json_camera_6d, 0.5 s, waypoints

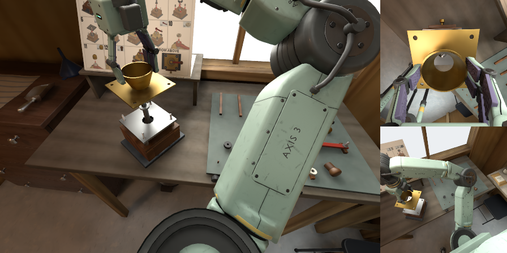R -129 -135 401, 0 67 75, 71 -53 47, 74. Base. Camera 487, 0 -66 -75
{"arm": {"position": [-0.129, -0.135, 0.401], "rotation": [-0.707, -0.525, 0.473, 0.707, -0.529, 0.470], "gripper": 0.074}, "base": [0.000, 0.000, 0.000]}

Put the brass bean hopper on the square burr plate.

{"arm": {"position": [-0.134, -0.087, 0.453], "rotation": [-0.714, -0.524, 0.464, 0.700, -0.529, 0.480], "gripper": 0.064}, "base": [0.000, 0.000, 0.000]}
